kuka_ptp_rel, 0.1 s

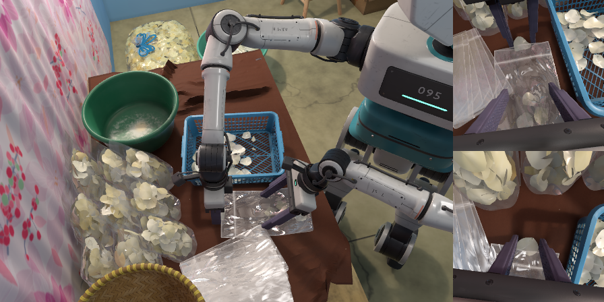R joints -64 132 41 88 -72 63 85, 507 -361 15, 3 -3 -100, -83 -55 0, 45. L joints 73 -7 -88 84 53 -63 36, 435 -244 21, 30 -49 -82, -86 -52 0, 85. Torso joints 295. Camera 892 -31 999, -47 -34 -81, -52 85 -5

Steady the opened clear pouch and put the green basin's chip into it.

R: PTP_REL {A1 -0.30, A2 -0.05, A3 0.28, A4 -0.63, A5 0.69, A6 0.29, A7 -0.83}
R: GRIP(53.7)
